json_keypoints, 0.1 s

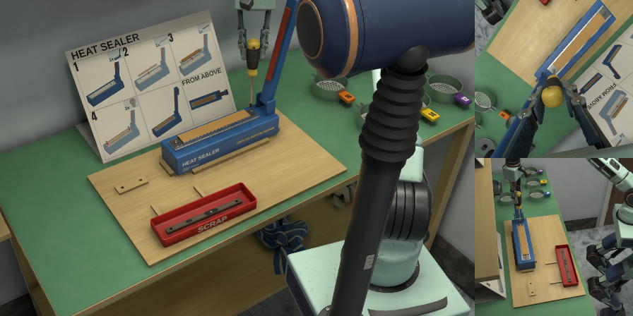R 623 51 1034, 0 -1 -100, 31 95 -1, 31. Camera -561 508 1806, 70 -25 -66, -32 -95 2
{"arm": {"points": [623.4, 51.3, 1154.3, 614.9, 26.4, 1034.5, 630.8, 74.7, 1034.1]}}

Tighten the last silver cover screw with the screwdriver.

{"arm": {"points": [624.5, 48.4, 1152.3, 621.3, 38.0, 1032.4, 626.6, 57.3, 1032.2]}}
